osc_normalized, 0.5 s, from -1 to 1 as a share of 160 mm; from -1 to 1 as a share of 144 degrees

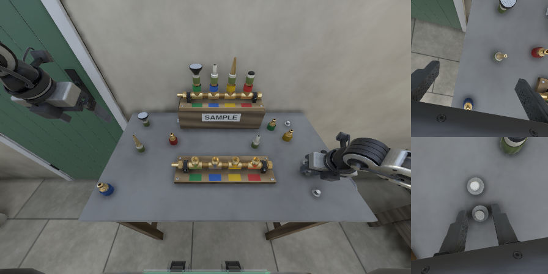R 366 -380 24, 31 -8 -95, -26 -97 0, 34. L 426 340 223, 34 0 -94, -1 -100 0, 110. Base. Head 0 49. Camera 118 0 495, 66 0 -75, 0 -100 0

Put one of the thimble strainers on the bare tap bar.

[0.000, 0.007, 0.042, 0.000, 0.000, 0.000, 0.81, 0.000, 0.000, 0.000, 0.000, 0.000, 0.000, -1.00, 0.000, 0.000, 0.000, 0.000, 0.000]
